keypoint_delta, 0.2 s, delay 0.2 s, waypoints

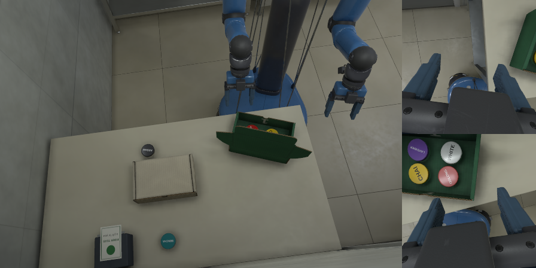R 81 986 554, 0 91 -42, -100 0 -2, 80. L 446 986 488, -6 91 -42, -99 0 15, 80. Base. Camera 1159, -6 92 39, 100 7 0

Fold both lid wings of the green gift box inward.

R500490500 L500490500500500500500500500 B500500500
